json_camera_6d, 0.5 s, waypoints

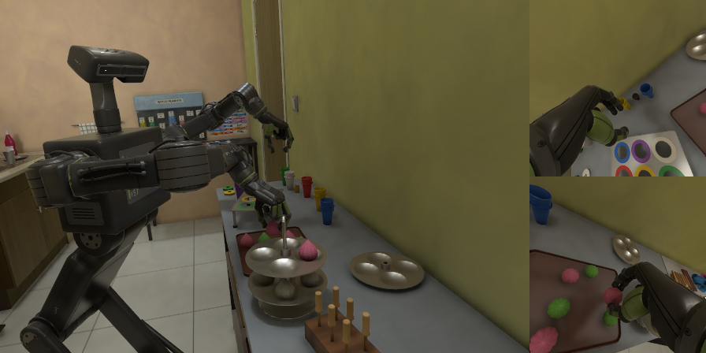R 22 134 933, 7 96 25, 97 0 -26, 31, tips 15 24 124, 24 69 125, 6 70 125, -10 41 63, -21 39 57. L 51 -98 1178, 7 97 25, -99 10 -10, 32, tips 15 -23 124, 24 -70 125, 6 -70 125, -10 -40 66, -22 -39 60. Base. Camera 479, -7 -97 -25
{"right": {"position": [0.022, 0.134, 0.933], "rotation": [0.251, -0.263, 0.932, 0.966, 0.003, -0.259], "gripper": 0.031, "thumb": [0.015, 0.024, 0.124], "index": [0.024, 0.069, 0.125], "middle": [0.006, 0.070, 0.125], "ring": [-0.010, 0.041, 0.063], "little": [-0.021, 0.039, 0.057]}, "left": {"position": [0.051, -0.098, 1.178], "rotation": [0.116, 0.241, -0.964, -0.991, 0.095, -0.095], "gripper": 0.032, "thumb": [0.015, -0.023, 0.124], "index": [0.024, -0.070, 0.125], "middle": [0.006, -0.070, 0.125], "ring": [-0.010, -0.040, 0.066], "little": [-0.022, -0.039, 0.060]}, "base": [0.000, 0.000, 0.000]}

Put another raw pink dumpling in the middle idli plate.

{"right": {"position": [-0.026, 0.110, 0.847], "rotation": [0.520, -0.252, 0.816, 0.852, 0.077, -0.518], "gripper": 0.027, "thumb": [0.015, 0.027, 0.124], "index": [0.024, 0.067, 0.125], "middle": [0.006, 0.070, 0.125], "ring": [-0.010, 0.041, 0.063], "little": [-0.021, 0.039, 0.057]}, "left": {"position": [0.051, -0.098, 1.178], "rotation": [0.116, 0.240, -0.964, -0.991, 0.095, -0.095], "gripper": 0.032, "thumb": [0.015, -0.023, 0.124], "index": [0.024, -0.070, 0.125], "middle": [0.006, -0.070, 0.125], "ring": [-0.010, -0.040, 0.066], "little": [-0.022, -0.039, 0.060]}, "base": [0.000, 0.000, 0.000]}
